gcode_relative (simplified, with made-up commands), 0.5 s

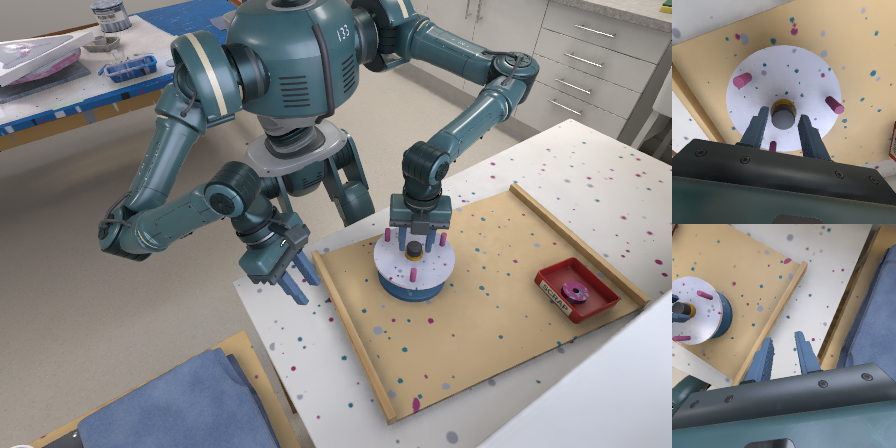R 454 -236 197, 35 24 -91, 54 -84 -1, 31. L 429 25 111, 0 0 -100, 63 78 0, 42. Base. Camera 809 -357 722, -62 33 -72, 52 85 -6

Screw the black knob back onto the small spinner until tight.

T2 G91 G1 X-7.3 Y8.1 Z54.2 A-4.3 B-1.3 C14.8 S41.9
